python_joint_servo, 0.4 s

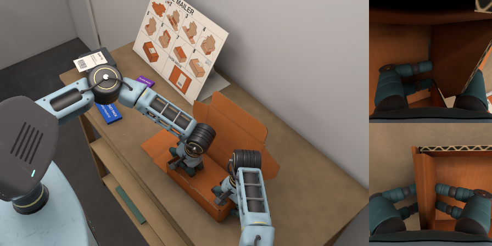R joints 84 32 -95 83 -89 86 136, 497 -139 7, -12 0 -99, -9 100 1, 15, tips 19 -18 107, 19 14 104, -19 15 106, -19 -16 107. L joints 95 8 -117 75 -85 85 161, 487 83 -8, -3 34 -94, -9 94 34, 0, tips 19 8 108, 19 -4 104, -19 -3 104, -19 8 107. Torso joints 676. Base. Camera 83 -454 1018, 39 50 -77, 79 -61 0
right.servo_j([1.461, 0.551, -1.658, 1.446, -1.553, 1.497, 2.377])
right.gripper.move(0.015)
right.move_thumb(0.019, -0.018, 0.107)
right.move_index(0.019, 0.014, 0.104)
right.move_middle(-0.019, 0.015, 0.106)
right.move_ring(-0.019, -0.016, 0.107)
left.servo_j([1.656, 0.135, -2.036, 1.309, -1.479, 1.486, 2.806])
left.gripper.move(0.000)
left.move_thumb(0.019, 0.008, 0.108)
left.move_index(0.019, -0.004, 0.104)
left.move_middle(-0.019, -0.003, 0.104)
left.move_ring(-0.019, 0.008, 0.107)
torso.move(0.676)
base.move(0.000, 0.000, 0.000)

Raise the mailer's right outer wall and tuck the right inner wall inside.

right.servo_j([1.461, 0.542, -1.657, 1.423, -1.536, 1.520, 2.363])
right.gripper.move(0.006)
right.move_thumb(0.019, -0.012, 0.103)
right.move_index(0.019, 0.006, 0.101)
right.move_middle(-0.019, 0.006, 0.101)
right.move_ring(-0.019, -0.006, 0.100)
left.servo_j([1.634, 0.116, -2.051, 1.279, -1.485, 1.483, 2.799])
left.move_thumb(0.019, -0.003, 0.100)
left.move_index(0.019, 0.007, 0.096)
left.move_middle(-0.019, 0.007, 0.097)
left.move_ring(-0.019, -0.007, 0.095)
torso.move(0.675)
base.move(0.000, 0.000, 0.001)
